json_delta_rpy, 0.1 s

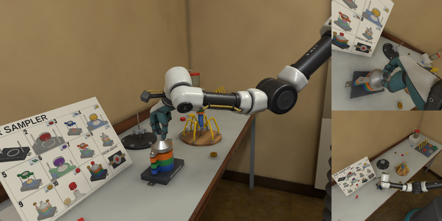R 574 -428 149, -2 -3 -100, 17 -99 3, 17, tips 15 30 124, 24 63 126, 7 60 125, -10 43 56, -22 42 51. Base. Camera 836 325 461, -34 -90 -28, -92 37 -7

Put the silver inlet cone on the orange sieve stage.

{"arm": {"position": {"x": 0.1, "y": 0.1, "z": -1.5}, "grip": 0.02}}
